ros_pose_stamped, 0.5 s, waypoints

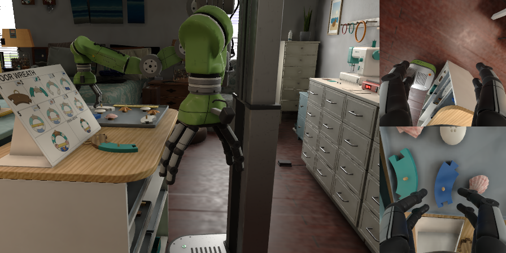R 578 -241 77, -2 1 -100, -100 2 2, 59, tips 18 -38 146, 18 37 147, -18 37 146, -18 -38 146. L 171 619 120, 0 0 -100, 95 33 0, 126, tips 18 74 147, 18 -74 147, -18 -74 147, -18 74 147. Base. Camera 254 1179 359, -10 -96 -26, -100 10 1
right_pose: {position: {x: 0.5784, y: -0.2411, z: 0.0774}, orientation: {x: 0.700, y: -0.714, z: -0.010, w: 0.003}}
right_gripper: {position: 0.0588}
right_thumb: {thumb_x: 0.0184, thumb_y: -0.0376, thumb_z: 0.1464}
right_index: {index_x: 0.0184, index_y: 0.0372, index_z: 0.1465}
right_middle: {middle_x: -0.0184, middle_y: 0.0375, middle_z: 0.1463}
right_ring: {ring_x: -0.0184, ring_y: -0.0376, ring_z: 0.1463}
left_pose: {position: {x: 0.1715, y: 0.6187, z: 0.1202}, orientation: {x: -0.580, y: -0.814, z: -0.001, w: 0.000}}
left_gripper: {position: 0.1261}
left_thumb: {thumb_x: 0.0184, thumb_y: 0.0740, thumb_z: 0.1466}
left_index: {index_x: 0.0184, index_y: -0.0740, index_z: 0.1466}
left_middle: {middle_x: -0.0184, middle_y: -0.0740, middle_z: 0.1465}
left_ring: {ring_x: -0.0184, ring_y: 0.0741, ring_z: 0.1465}
base: {forward: 0.0000, left: 0.0000, turn_left: 0.000}

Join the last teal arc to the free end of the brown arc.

right_pose: {position: {x: 0.6713, y: -0.2660, z: 0.0602}, orientation: {x: 0.619, y: -0.786, z: -0.004, w: -0.002}}
right_thumb: {thumb_x: 0.0184, thumb_y: -0.0370, thumb_z: 0.1465}
right_index: {index_x: 0.0184, index_y: 0.0380, index_z: 0.1465}
right_middle: {middle_x: -0.0184, middle_y: 0.0382, middle_z: 0.1464}
right_ring: {ring_x: -0.0184, ring_y: -0.0378, ring_z: 0.1463}
left_pose: {position: {x: 0.1715, y: 0.6189, z: 0.1201}, orientation: {x: -0.580, y: -0.814, z: -0.001, w: 0.000}}
base: {forward: 0.0002, left: -0.0002, turn_left: 0.000}
